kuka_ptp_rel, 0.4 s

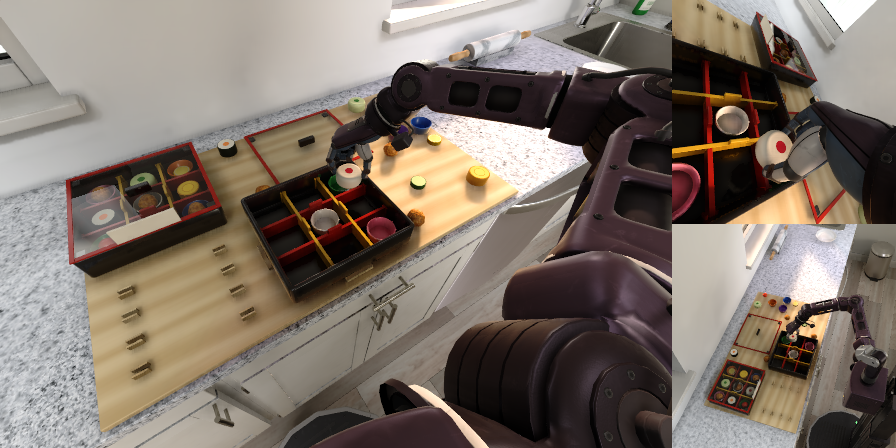R joints 112 75 -119 102 110 -47 -27, 479 -294 1024, 0 0 -100, 71 71 0, 31, tips 13 8 105, 13 67 105, 6 37 58, -9 35 51, -18 34 46. Torso joints 704. Base. Camera 115 -43 1419, 53 -32 -79, -52 -85 0

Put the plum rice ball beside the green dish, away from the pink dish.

PTP_REL {A1 -4.84, A2 -11.66, A3 1.44, A4 -5.31, A5 2.06, A6 4.55, A7 0.96}
GRIP(16.4)
